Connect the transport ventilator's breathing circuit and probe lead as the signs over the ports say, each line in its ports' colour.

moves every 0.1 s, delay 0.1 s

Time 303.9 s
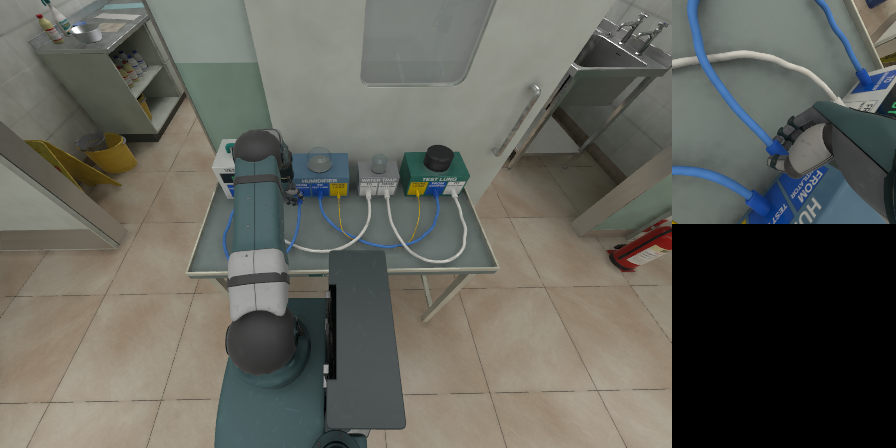C554 R461702429559579516420560498016t516529624i524560625m506559625e460584357 E410554

R500514506
R500506503500500500500
hold
hold
hold
hold
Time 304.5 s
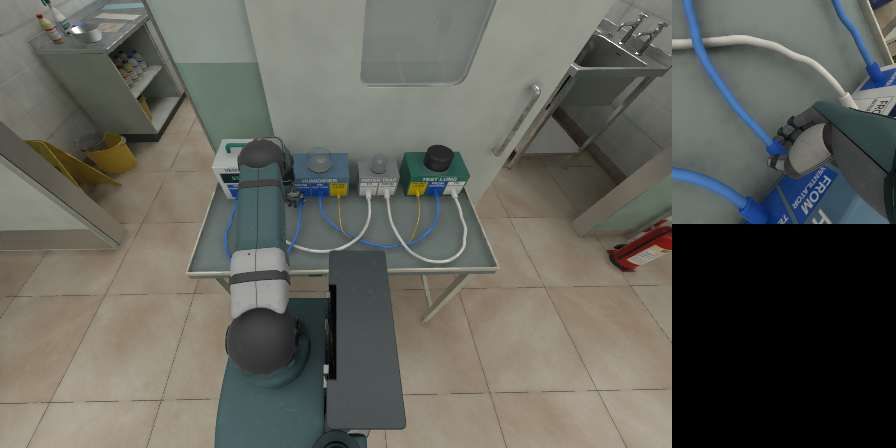C554 R461707431559579517420560496016t517529624i524560625m506559625e460592359 E410554

hold
R500501501499500500500
R500501502497499500500
R500502503496498499500
R500501504495498499500t504530488i496482492m499490496
R500502504495499499500
R500501504495499499500
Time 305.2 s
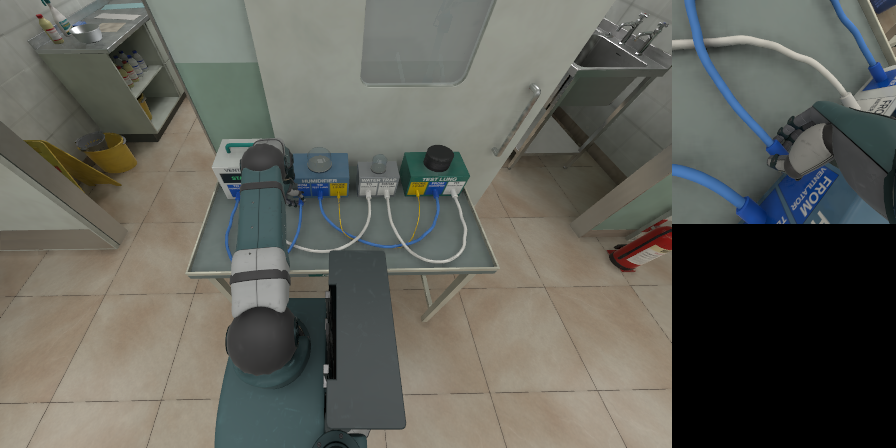C554 R461708432559580514421560492016t516529624i524560625m506559625e460596360 E410554

R500502505496498499500
R500501507497498500500
R500501506498499500500
R500500505
R499500505
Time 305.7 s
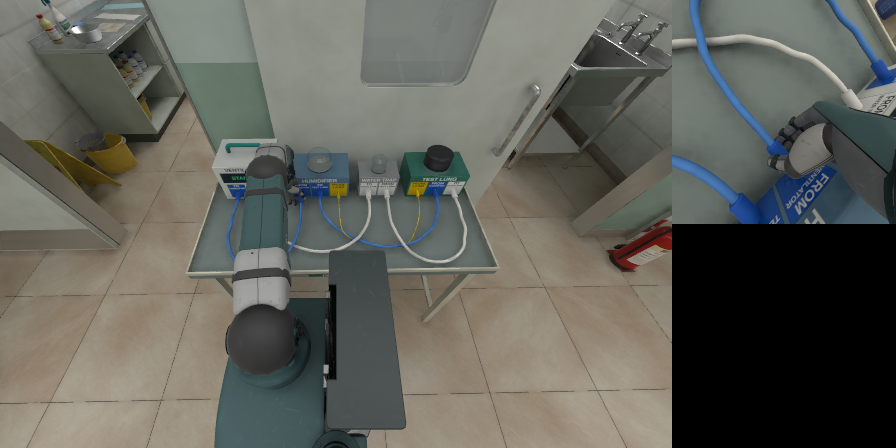C554 R461709435559580510421560486016t516529624i522561625m506559625e460605362 E410554

R499500504
R500500504t503530488i499481492
R500499504
R500500504
R500500504
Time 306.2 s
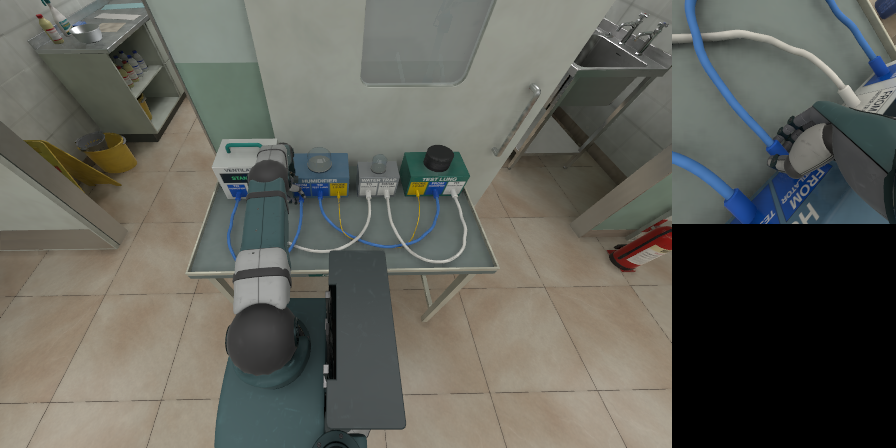C554 R461709437559580509421560486016t516529624i525560625m506559625e460608362 E410554

R499500504500500500500
R499500502
hold
hold
R501499504500500500500t502535485i494480491m499489495
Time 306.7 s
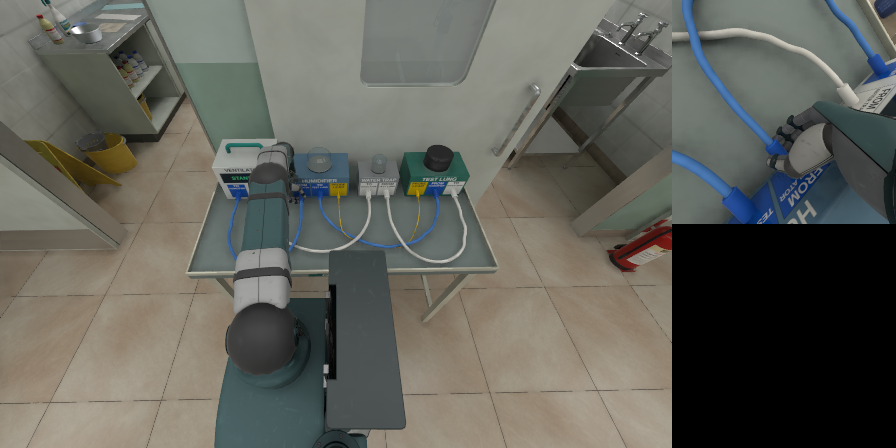C554 R461709438559580509421560486015t517529624i526560625m506559625e460610362 E410554

R501498507t503542478i493476488m499485492
R502498510t503543478i494475488m499484492
R502498511500501500500t504544477i494472487m500481491
R502498511i492473487
R502497513
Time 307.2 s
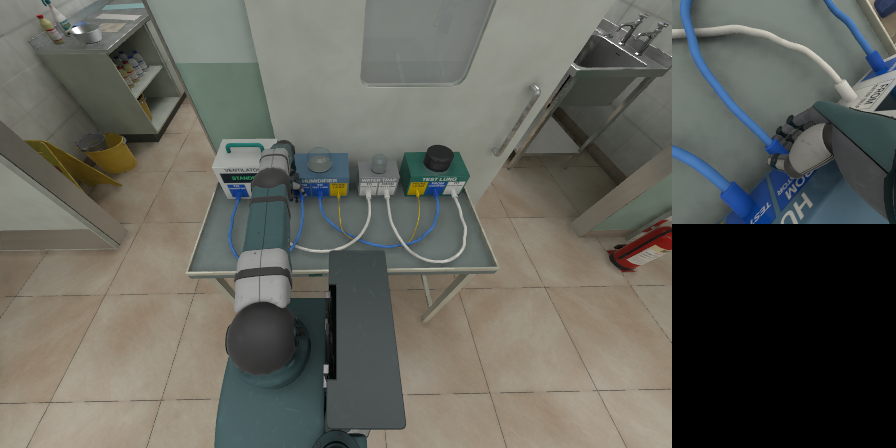C554 R461709440560580508421560486015t517530624i526560625m503559625e460615363 E410554

R503497514t503544476i493474489m505478487
R503496514e503536495
R503496510e502527496
R504497508e502516497
Re502506499
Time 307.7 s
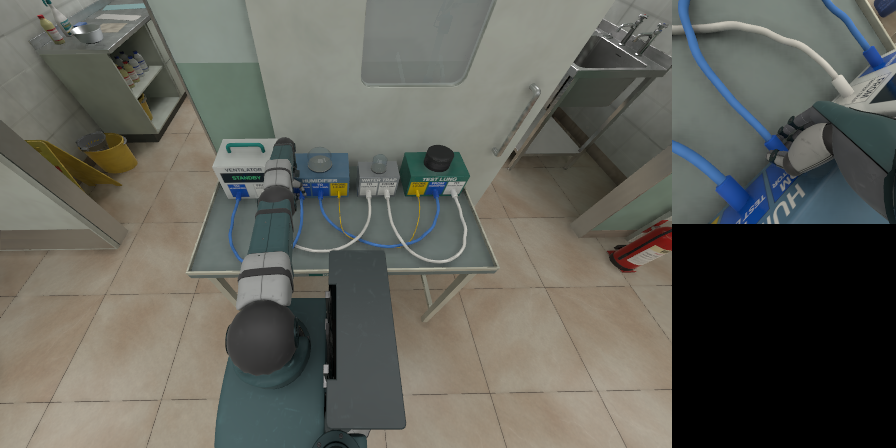C554 R462708443560580507421560485014t522534623i524564627m503561626e461629361 E410554

hold
hold
R501499504t499538479m501476487e500470504
R499500498t499535482i496473489m501478488
R500500496t498533484i496475490m501479490
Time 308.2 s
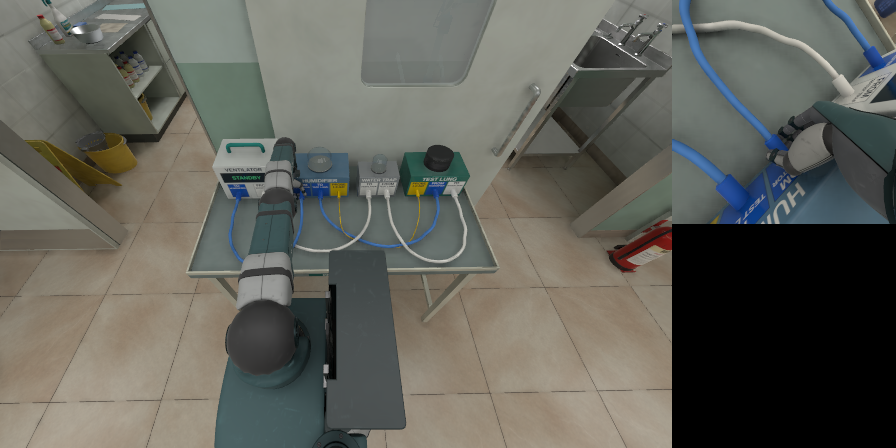C554 R462708443560580508421560485013t522534623i524564627m504562626e461627362 E410554

R501500495t498532485i496476491m499480490
Rt498532485i496478491
Rt500532486i497480493m494482491
Rt500531486i497481493
R501500497500500500500t501531486
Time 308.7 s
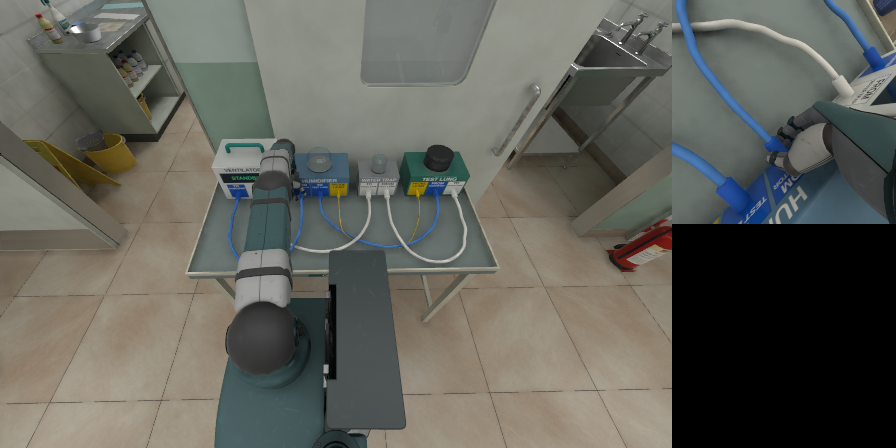C554 R461708441560580509421560487015t520532624i524562627m510561626e461616362 E410554

R501500498
hold
R500499499500500500500t503530487m498483492
hold
hold
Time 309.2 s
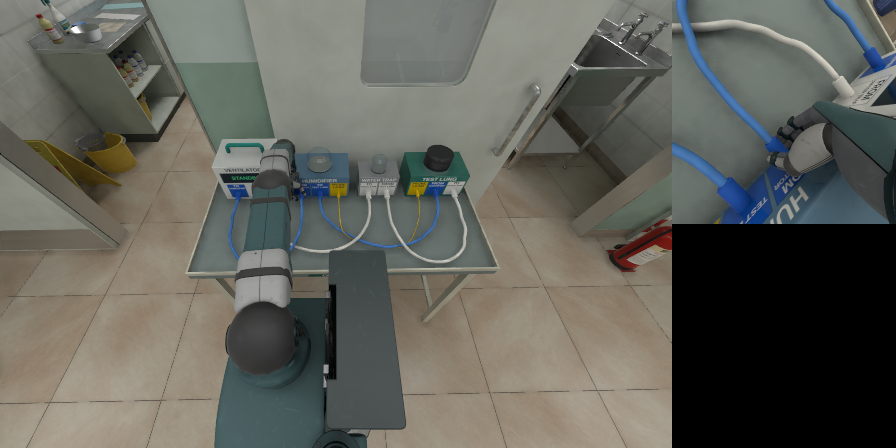C554 R461708441559580509421560487015t520532624i525562627m506561626e460615362 E410554

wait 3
Rt504531487m501484493
hold
Rt504529487i496482493m501485493
Rt501515495i498491497m500493497
R501500498t499500500i500501500m499500500
R501500498499500500500t500498500i501502500m498502500
R501499498t500496500i500504500m499504500
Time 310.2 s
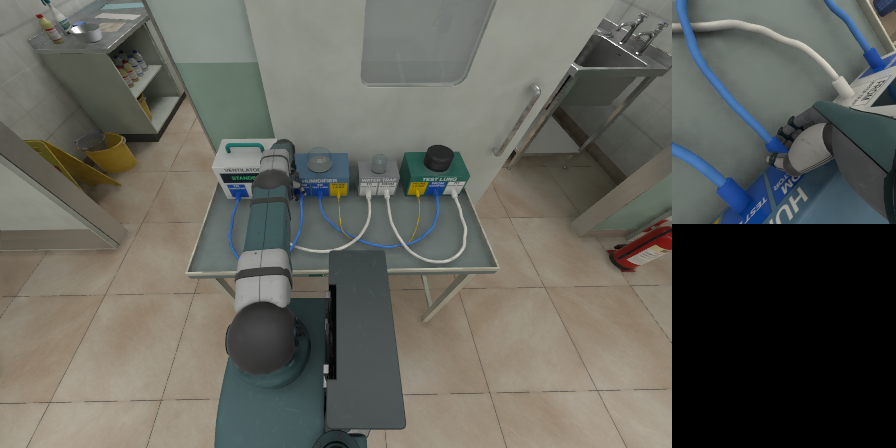C554 R461708441559580509421560487016t520531624i524563627m506562626e460615362 E410554

R499498499t499490500i500511499m499511499
R497495499t497491500i499511498m501511499
R493490497500499500500t496495500i499506499m501506499
R489484495500498500500i499500500m502500500
R489478488500498500500t498501500i500497500
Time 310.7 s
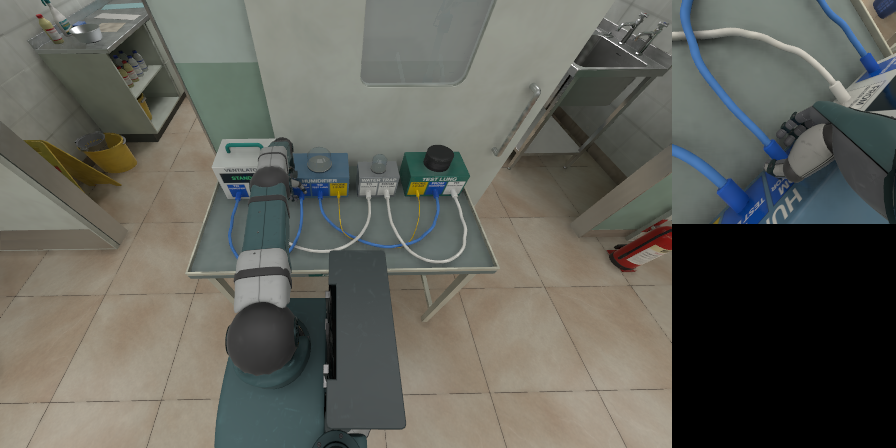C554 R460705440559580509421560485037t517521624i524574625m505573625e460613362 E410554

R491474479500498500500t499499500i500499500m501501500
R495470470500498500500t499487500i500512500m500513500
R499467464t499485500i500514500m500515500
R501465463
R501466466499500500500
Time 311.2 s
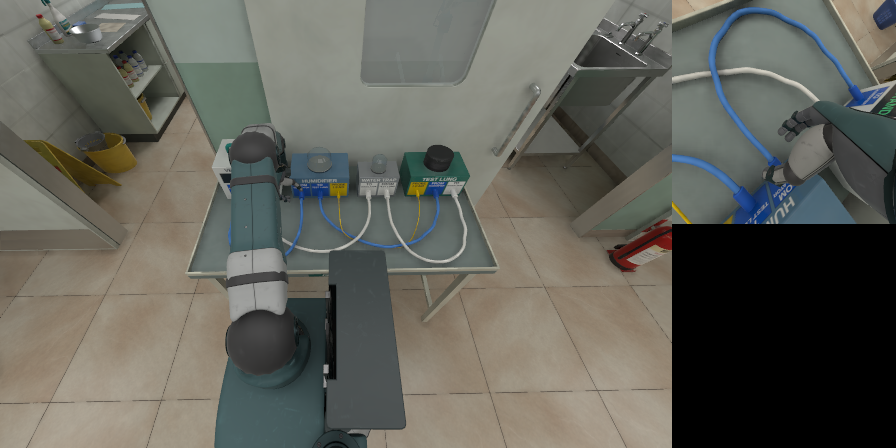C554 R457691427559580512422560483059t515510624i524584626m506584626e458586357 E410554

R501470472i500502500
R501475477499499500500
R500481483
R500486489
R500492494
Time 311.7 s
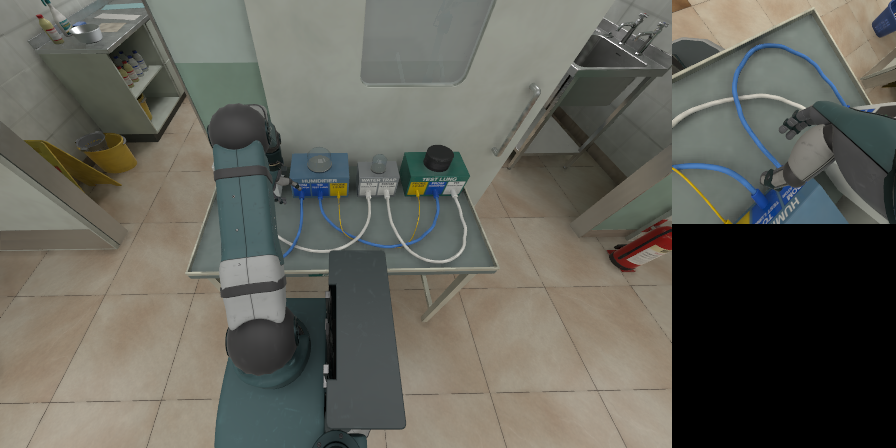C554 R457678415559580512422560482065t515507624i524587626m506587626e458566348 E410554

hold
hold
hold
hold
hold
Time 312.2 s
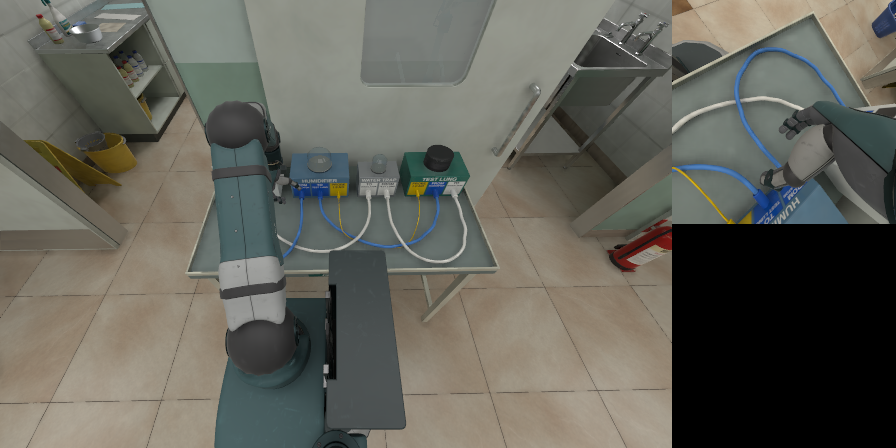C554 R457676414559580512422560482065t515507624i524587626m506587626e458564346 E410554

hold
hold
hold
hold
hold
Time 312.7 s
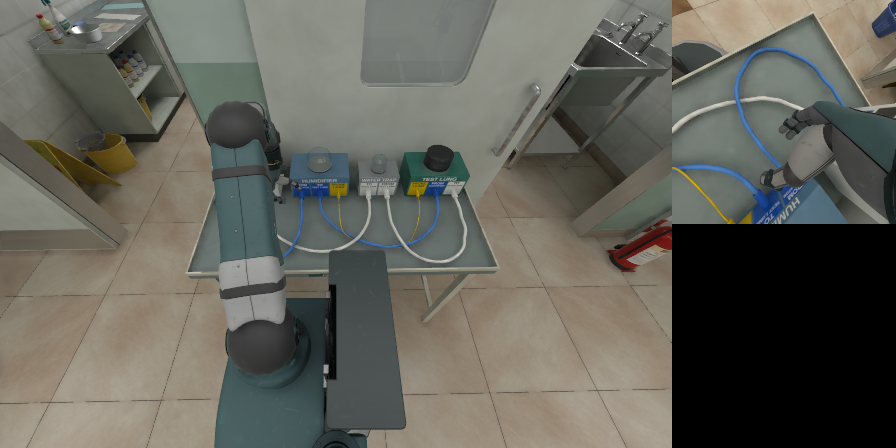C554 R457676414559580512422560482065t515507624i524587626m506587626e458564346 E410554

done
